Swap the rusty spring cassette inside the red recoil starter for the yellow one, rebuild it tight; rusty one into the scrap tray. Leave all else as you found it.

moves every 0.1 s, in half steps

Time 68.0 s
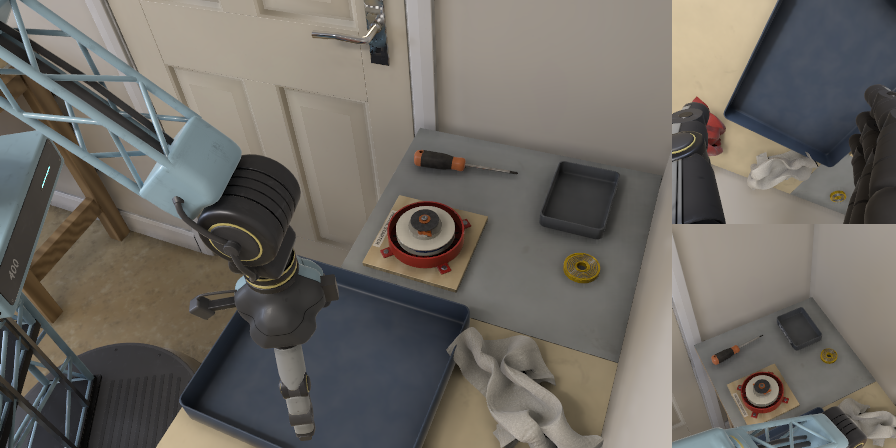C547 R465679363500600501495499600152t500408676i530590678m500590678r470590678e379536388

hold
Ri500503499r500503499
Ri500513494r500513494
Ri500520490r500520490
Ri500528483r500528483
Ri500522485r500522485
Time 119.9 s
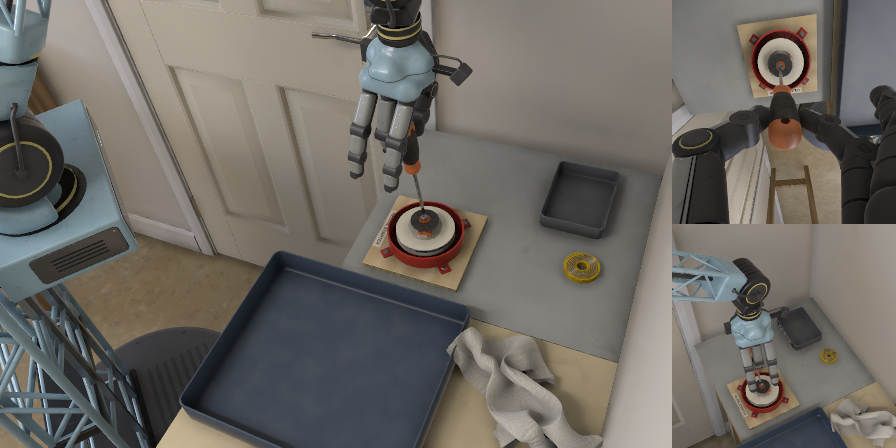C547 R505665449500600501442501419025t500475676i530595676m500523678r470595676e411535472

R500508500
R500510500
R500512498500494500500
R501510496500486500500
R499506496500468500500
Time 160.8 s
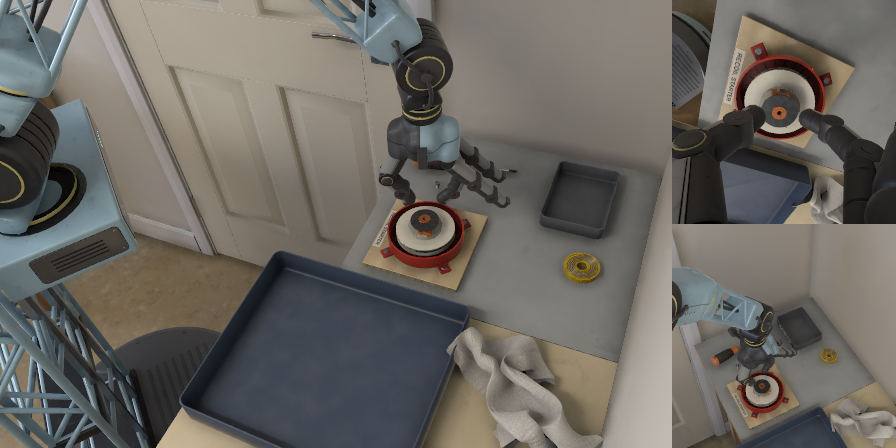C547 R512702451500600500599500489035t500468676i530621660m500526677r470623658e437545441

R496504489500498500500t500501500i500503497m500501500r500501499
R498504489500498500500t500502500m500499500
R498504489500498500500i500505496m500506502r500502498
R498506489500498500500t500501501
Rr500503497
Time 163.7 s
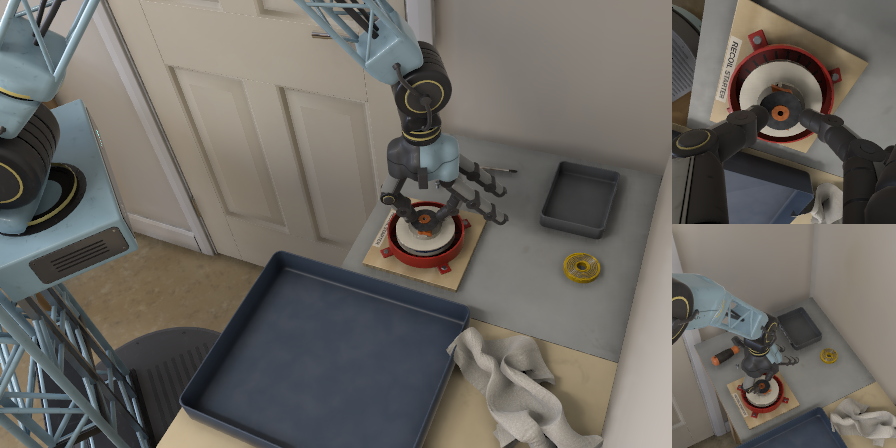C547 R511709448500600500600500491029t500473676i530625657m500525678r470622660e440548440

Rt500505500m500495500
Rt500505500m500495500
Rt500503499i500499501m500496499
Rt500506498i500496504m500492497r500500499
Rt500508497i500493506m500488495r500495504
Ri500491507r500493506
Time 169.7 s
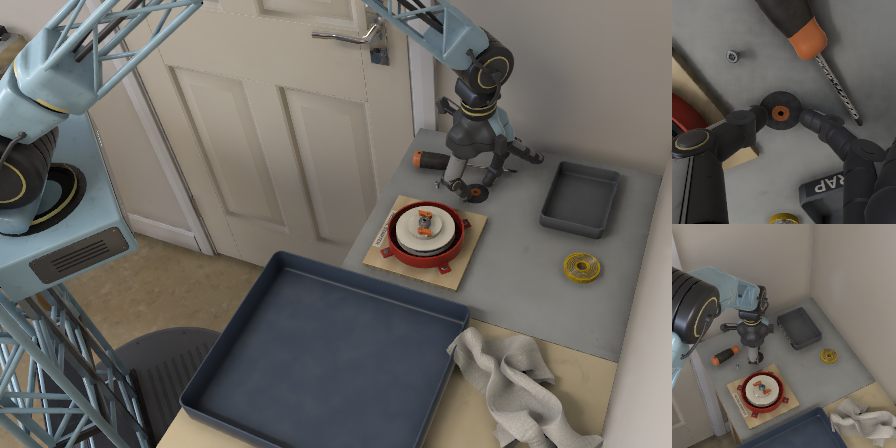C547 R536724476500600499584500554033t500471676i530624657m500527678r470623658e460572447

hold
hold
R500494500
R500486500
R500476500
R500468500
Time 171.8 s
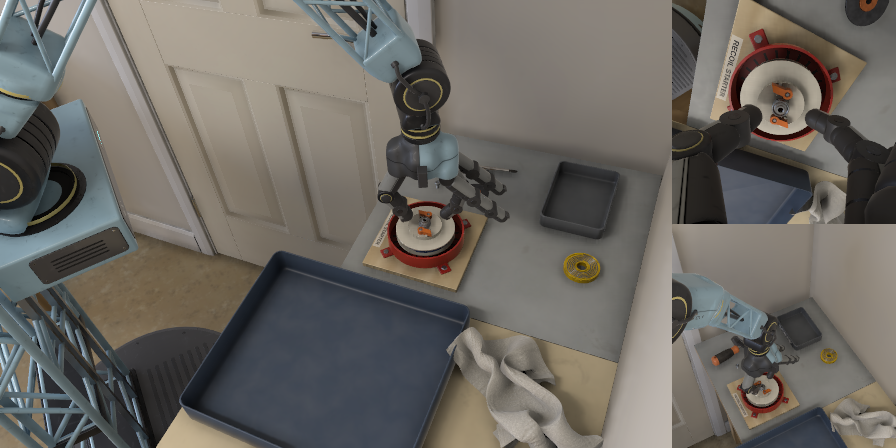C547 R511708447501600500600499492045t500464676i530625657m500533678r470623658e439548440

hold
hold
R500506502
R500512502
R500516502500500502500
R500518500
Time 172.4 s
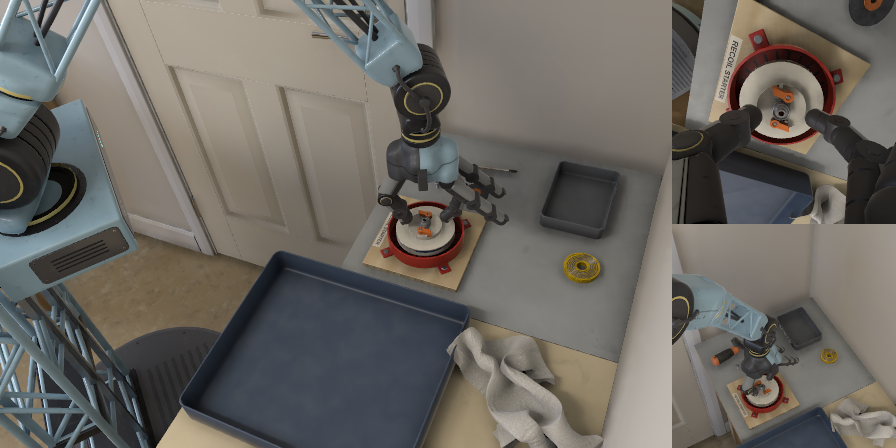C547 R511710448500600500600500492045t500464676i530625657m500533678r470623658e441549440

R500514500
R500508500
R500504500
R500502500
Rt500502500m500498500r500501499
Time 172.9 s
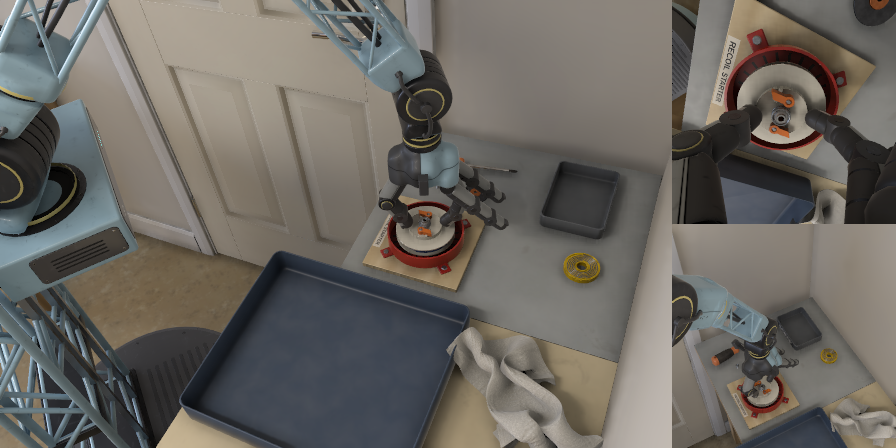C547 R511713448499600500600501492045t500464676i530625657m500533678r470623658e442551440

Rt500505500m500495500
Rm500495500
Rt500506500m500495500r500502498
Rt500506500m500494500
Rt500506500m500494500
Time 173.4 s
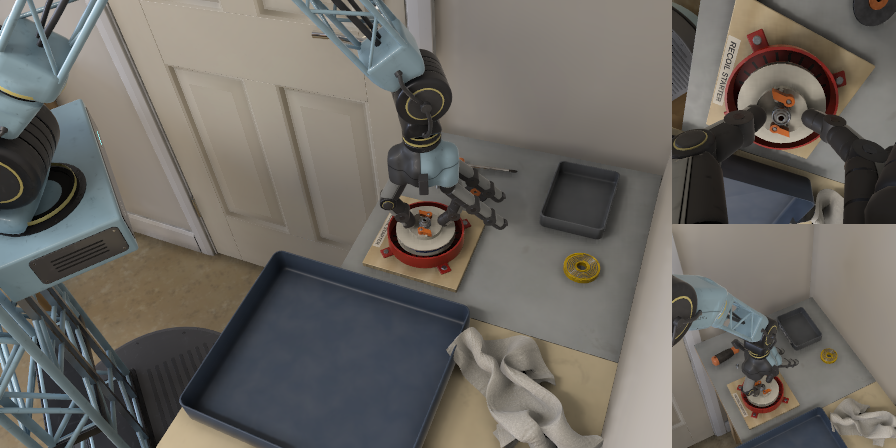C547 R511712448500600500600500492035t500470676i530625657m500529678r470622659e442550440

Rt500506500m500494500
Rt500501500m500494500
Rt500503499m500495499
Rt500507497i500497502m500489496r500500499
Rt500511496i500493506m500484494r500496504
Rt500512496i500493506m500483494r500492506
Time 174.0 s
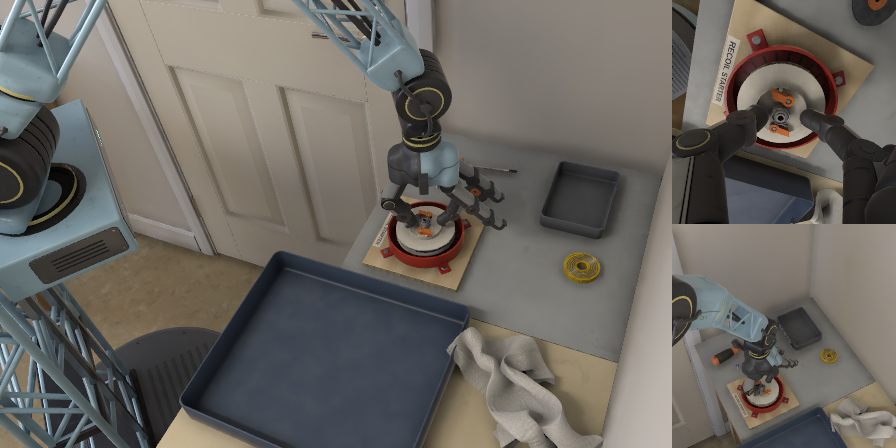C547 R511712448500600500600500492033t500471676i530622660m500527679r470619662e442550440

Ri500492506r500492506
Ri500492506r500492506
Ri500492506r500492505
Ri500492505r500493504
Ri500492505
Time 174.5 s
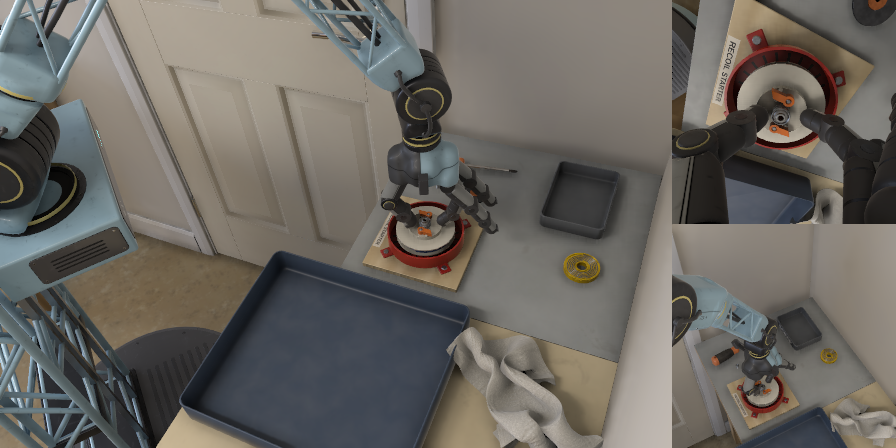C547 R511712448500600500600500493033t500471676i530610669m500527679r470607671e442550440

Ri500492505r500494503
Ri500492504r500493504
hold
Ri500496502r500494503
R500498500i500495502r500497501
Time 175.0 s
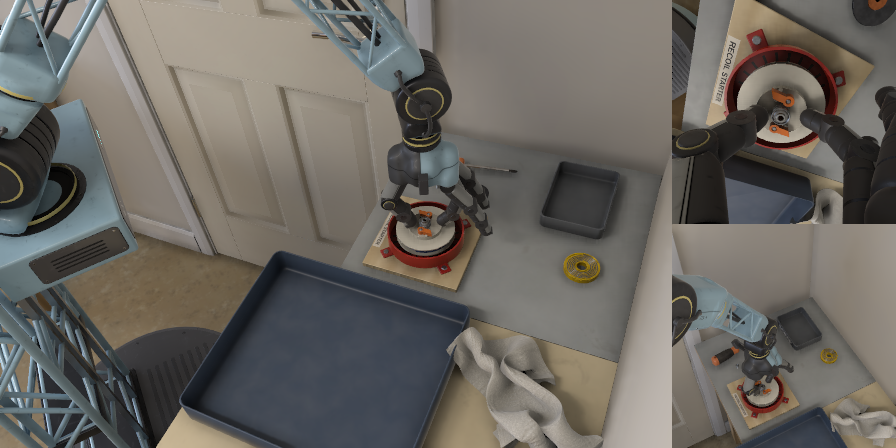C547 R511712448500600500600500493033t500471676i530599674m500527679r470599675e442550440

R500494500
R500482500r500498501
R500472500
R500464500
R500464500
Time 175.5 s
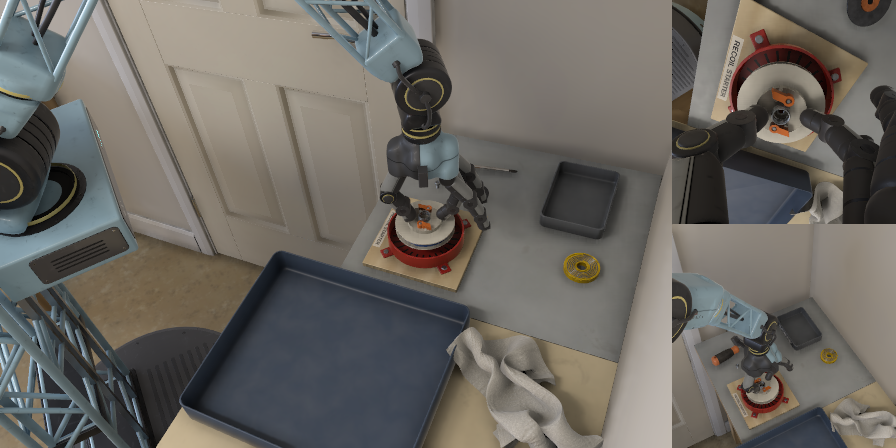C547 R511707448500600500600500492033t500471676i530595676m500527679r470595676e439548440

R500470500e483484493
R500478500e487490492
R500488500
R500496500
hold
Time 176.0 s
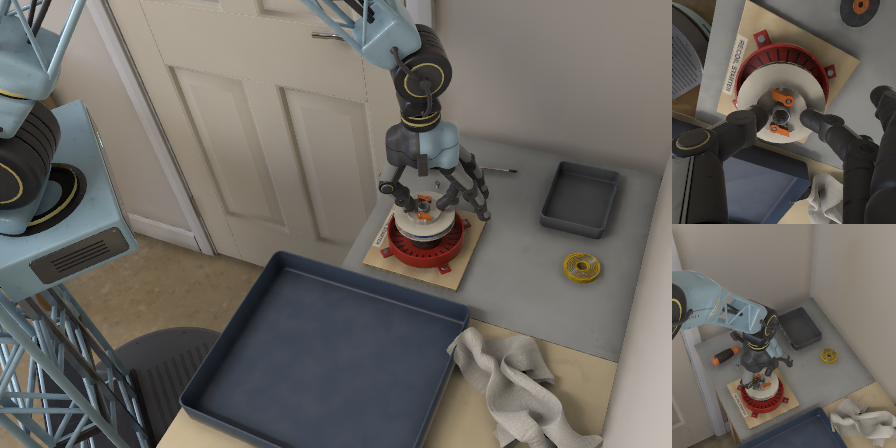C547 R511702448500600500600500493033t500471676i530595676m500527679r470595677e436545439

hold
hold
R500494500
R503486496
R512480488
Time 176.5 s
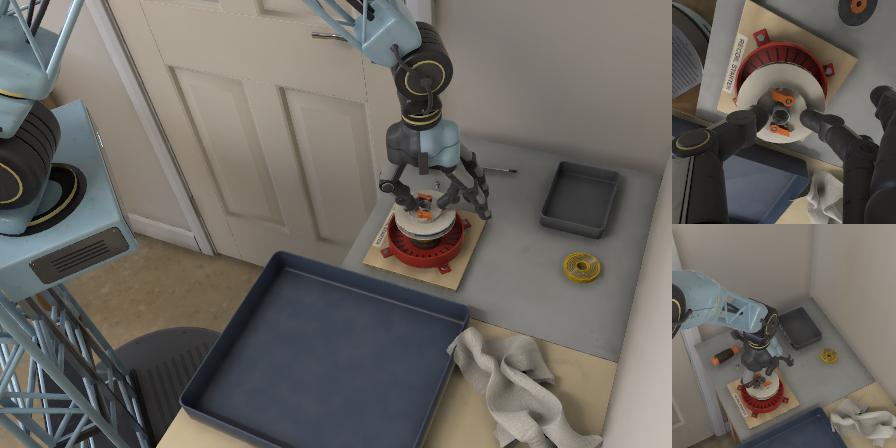C547 R511701447500600500600500493033t500471676i530595676m500527679r470595677e436545439

R524478478
R541478465
R556482452
R568490440
R576500433500502500500
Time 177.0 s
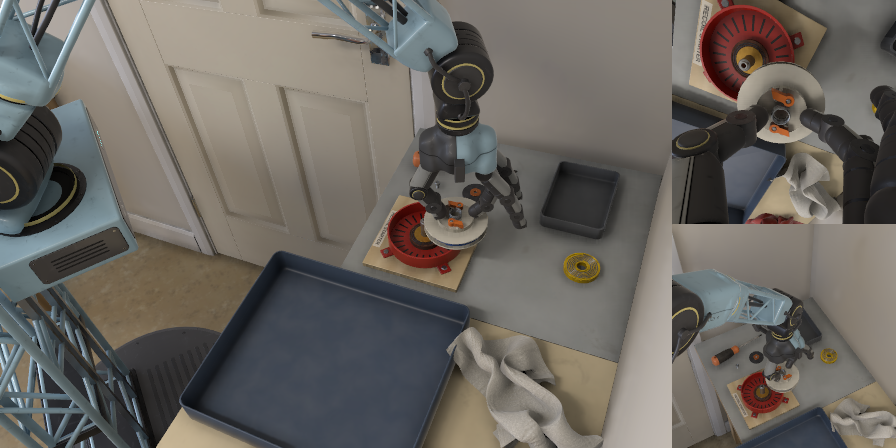C547 R525696435499600500600501493033t500471676i530595676m500527679r470595677e439548433

R575512435
R571526438
R558540450
R544550461
R527556477
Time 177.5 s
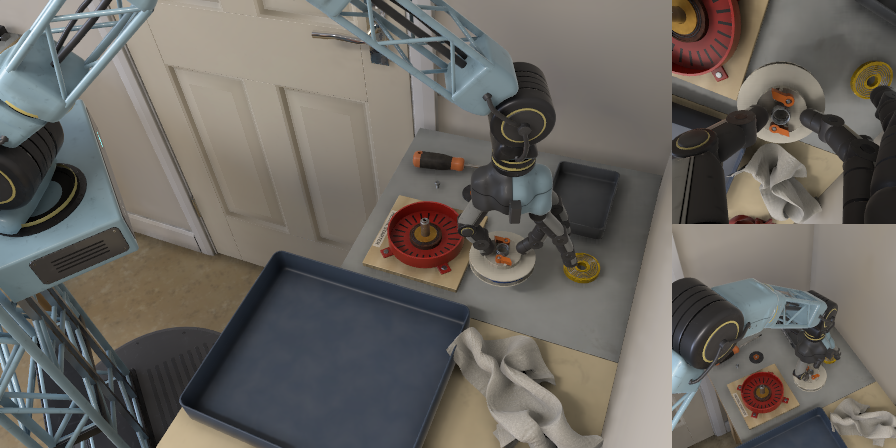C547 R541706422499600500600501492033t500471676i530595676m500527679r470595677e452561426

R515556486
R505550495
R500542498
R498532500
R500522502
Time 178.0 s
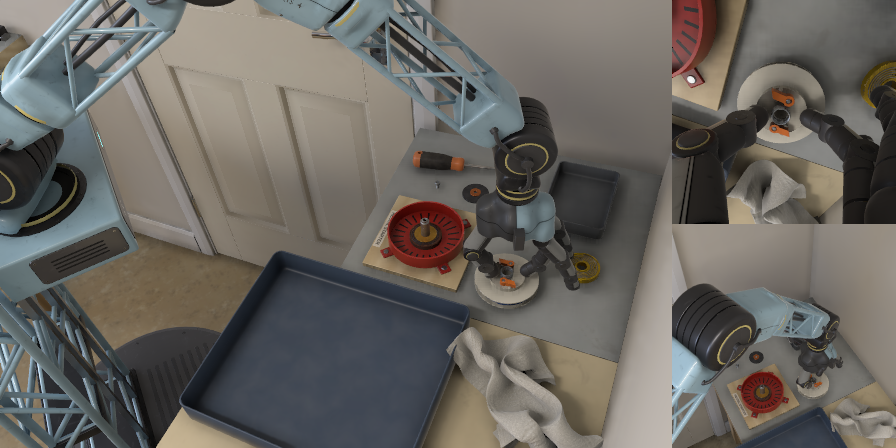C547 R542718420499600500600501492033t500471676i530595676m500527679r470595677e458569425

R500512502
hold
R498502500
hold
Rt500507497i500508496m500489496r500507496
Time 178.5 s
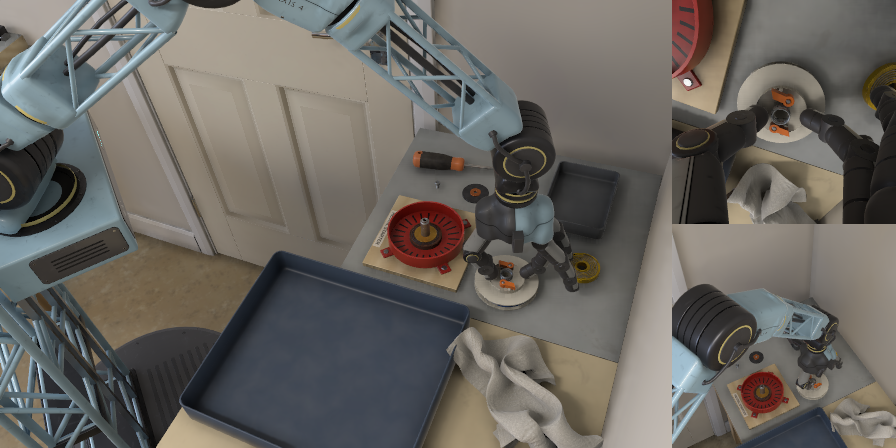C547 R542719421500600500600500492033t500471676i530595676m500527679r470595676e458570425

Rt500499499i500520489m500498498r500520488
Rt500494500i500522487m500505500r500520488
Rt500493500i500519487m500507500r500516489
R500500500t500492500i500513490r500513490
Ri500508493r500510492
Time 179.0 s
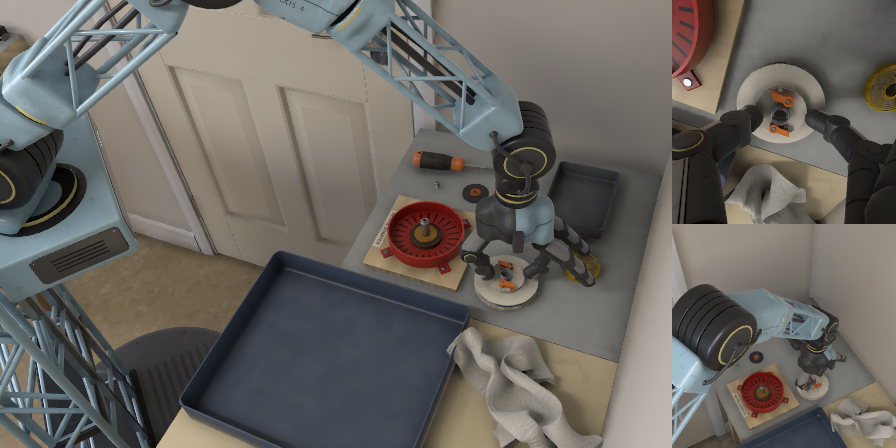C547 R542719421500600500600500492046t500465676i530623659m500533678r470620661e459570425

Rt500495500m500501500
Rt500499500
Rt500501500i500504496
Rt500502500i500505496
hold
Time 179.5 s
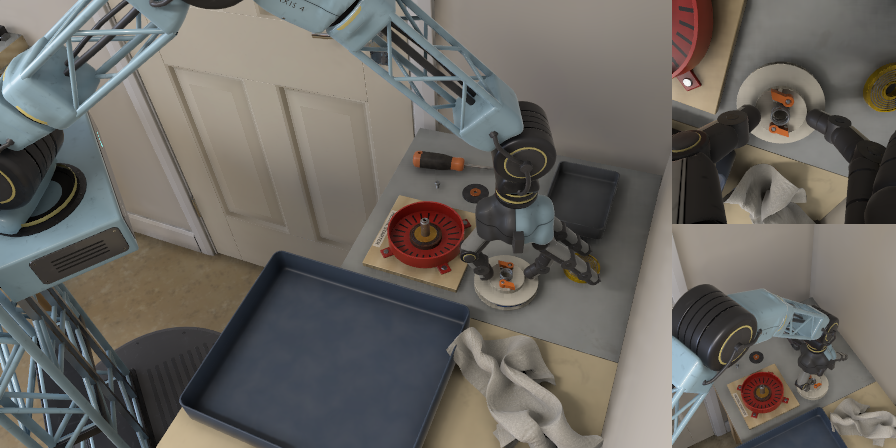C547 R542719421500600500600500492047t500463676i530623659m500534678r470624657e459570425

hold
R500492500i500501499
R500484500
R500472500
R500462500
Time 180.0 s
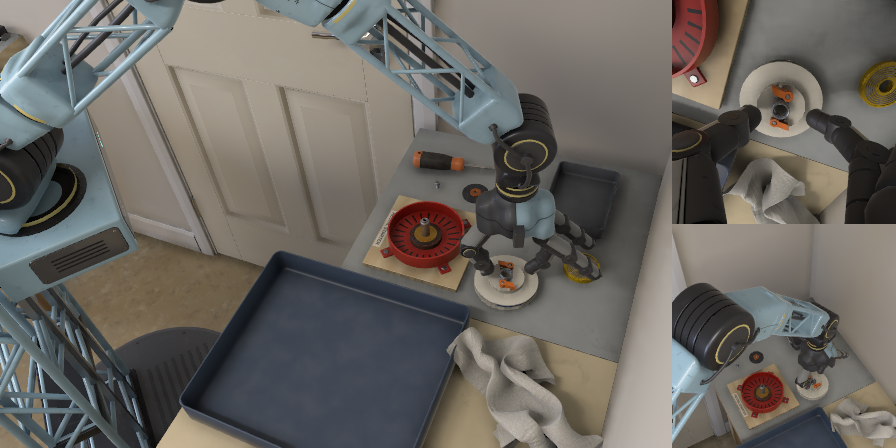C547 R542715421500600500600500492047t500464676i530625657m500534678r470624657e457568425

R498450502
R493442505t500501500m500499500
R483440515500502500500t500502500i500499501m500496499r500500501
R470444527t500505499i500496503m500491498r500495504
R449454543500504500500t500501500i500499500m500499500r500499500
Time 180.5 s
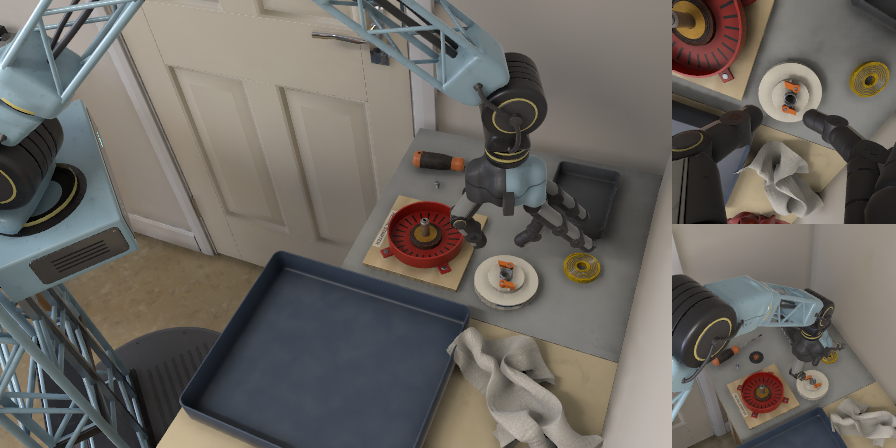C547 R537700425500600500600500491039t500466675i530622659m500529677r470621660e449558427

R434466557500504500500i500501499m500502501r500501499
R427482566500504502500r500503497e456454530
R422500569500506502500e462462529
R425518565500506502500r500505496
R432532558500504502500r500503497
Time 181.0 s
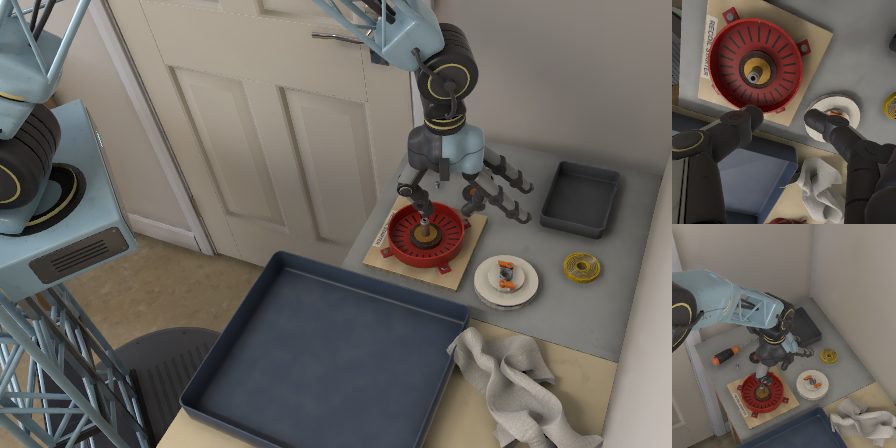C547 R517699442500600500599500486043t500466676i530625657m500532678r470619662e438547436

R449548545500504500500
R463558532r500505496
R481556517r500503497
R491548506
R498534502r500505496
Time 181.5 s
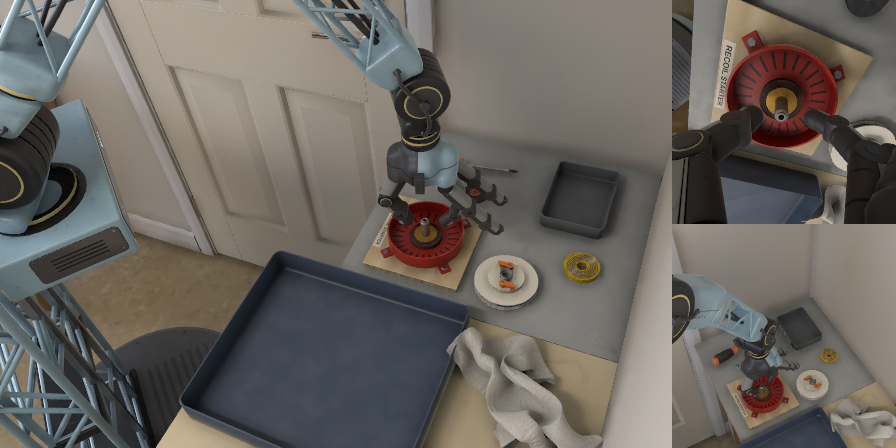C547 R510713448500600499599500484043t500466676i530625657m500532678r470617664e442550441

R500522500r500503497
hold
Rr500505496
Rr500507493
R500500500
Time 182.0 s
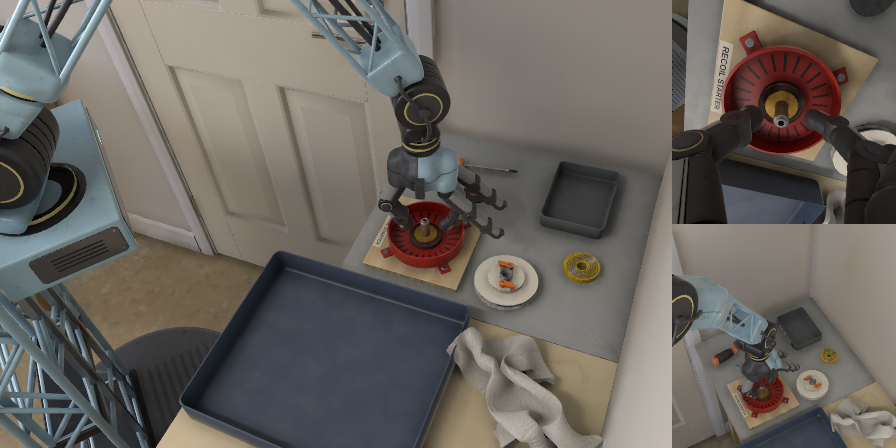C547 R511715448500600500599500484043t500466676i530625657m500532678r470620661e443551441

Rr500505496
Rr500503497
hold
Rr500505496
Rr500505496
R500504500
R498510500r500503497
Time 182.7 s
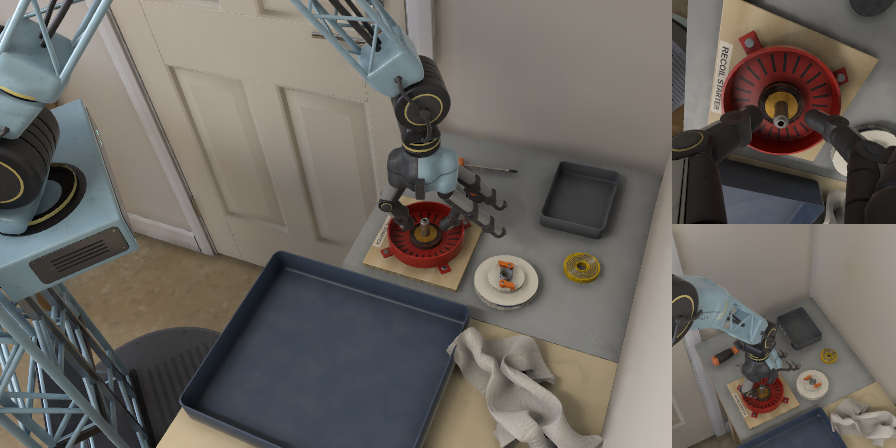C547 R511715448500600500599500484043t500466676i530625657m500532678r470623659e444552441

R498516500
R498516500
R500514500r500501499
R500508500502500502500
R500504500
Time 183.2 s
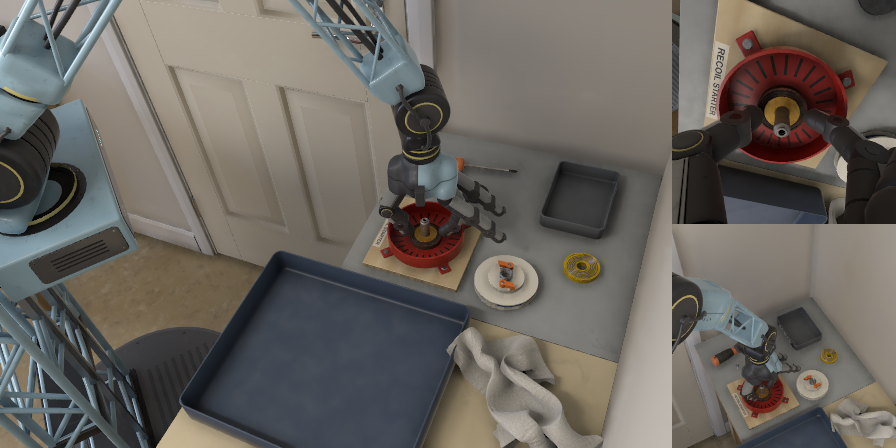C547 R510719448500600500599500484043t500466676i530625657m500532678r470624657e446554441

hold
hold
Rt500503500m500496500
Rt500504500m500495500
Rm500495500
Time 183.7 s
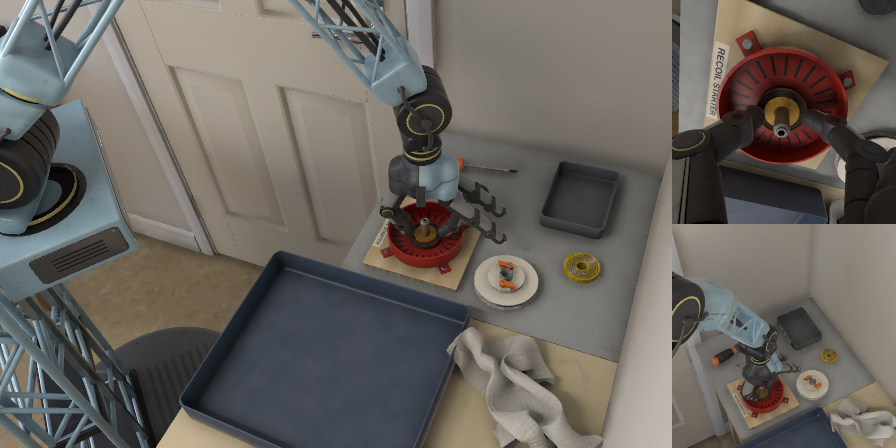C547 R510719448499600500599501484038t500468675i530625657m500529678r470624657e446554440

Rt500504501m500495500
Rt500504501m500494500
Rt500504500
Rt500506500m500499500
Rt500503499m500495498
Rt500506498i500496504m500489497r500496504
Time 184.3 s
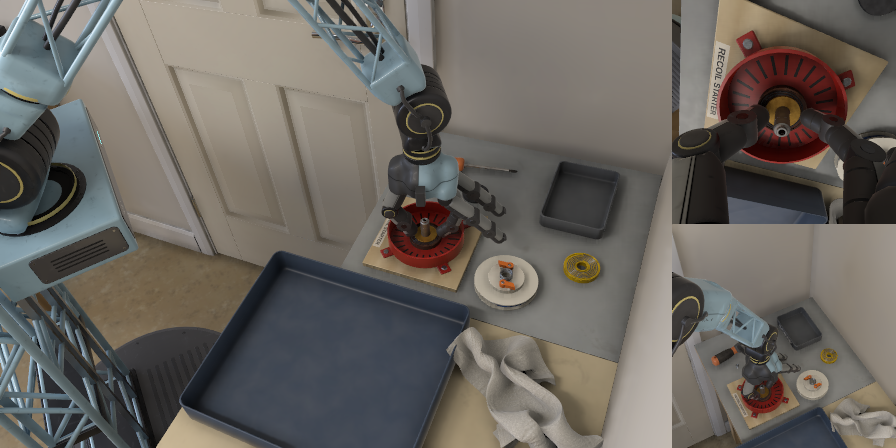C547 R510719448500600500599500484032t500472676i530625657m500528679r470624657e446554440

Rt500509497i500493506m500483495r500493506
Rt500510496i500493506m500482494r500493506
Ri500492506r500492506
Ri500492506r500492506
Ri500492506r500492506
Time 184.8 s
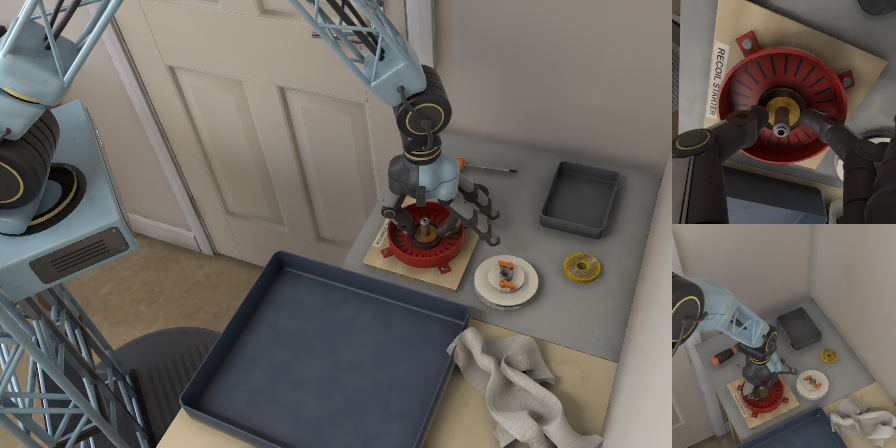C547 R511719448500600500599500484032t500472676i530613666m500527679r470613666e446554440

Ri500492505r500492505
Ri500492505r500492505
Ri500493504r500493504
Ri500492504r500493504
hold
